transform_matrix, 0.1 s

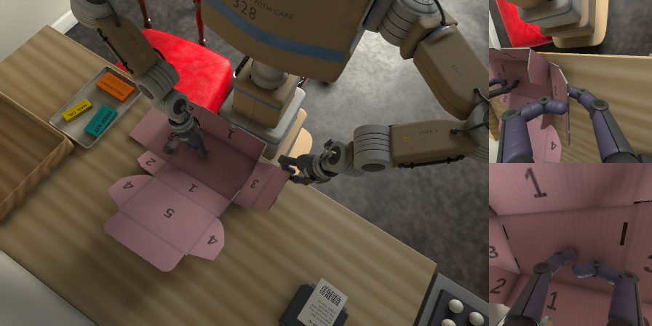R 369 -41 18, 1 31 -95, -17 -94 -31, 0, tips 0 1 146, 0 11 108. L 330 218 97, -1 -37 -93, 3 93 -37, 0, tips 0 1 147, 0 -11 108. Base. Camera 698 216 945, -37 -13 -92, -48 88 6
right matrix: 0.986 -0.165 0.009 0.369 -0.160 -0.937 0.311 -0.041 -0.043 -0.308 -0.950 0.018; gripper: 0.000; thumb: 0.000 0.001 0.146; index: 0.000 0.011 0.108
left matrix: -1.000 0.026 -0.006 0.330 0.026 0.927 -0.375 0.218 -0.004 -0.375 -0.927 0.097; gripper: 0.000; thumb: 0.000 0.001 0.147; index: 0.000 -0.011 0.108
base: 0.000 0.000 0.000

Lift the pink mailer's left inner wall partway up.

right matrix: 0.986 -0.167 0.008 0.367 -0.161 -0.938 0.308 -0.043 -0.044 -0.305 -0.951 0.009; thumb: 0.000 0.000 0.147
left matrix: -1.000 0.026 -0.009 0.332 0.028 0.926 -0.376 0.183 -0.001 -0.376 -0.926 0.125; thumb: 0.000 -0.001 0.146; index: 0.000 -0.012 0.109
